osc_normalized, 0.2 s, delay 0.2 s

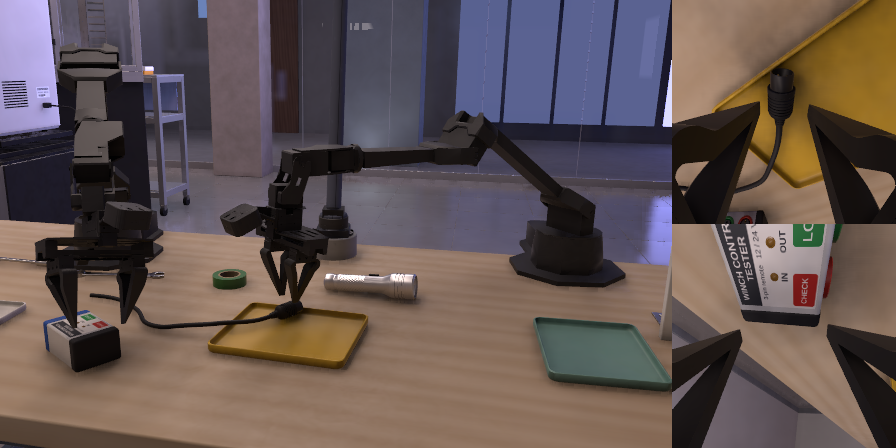R 535 -266 67, 37 15 -92, -75 62 -21, 66. L 369 -41 49, 6 -6 -100, 74 67 0, 37. Camera 1285 108 395, -97 -8 -25, -8 100 1

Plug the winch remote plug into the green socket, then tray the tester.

[0.021, -0.019, -0.019, 0.004, 0.018, -0.018, -1.00, 0.002, -0.016, -0.039, -0.008, -0.004, -0.001, -0.14]
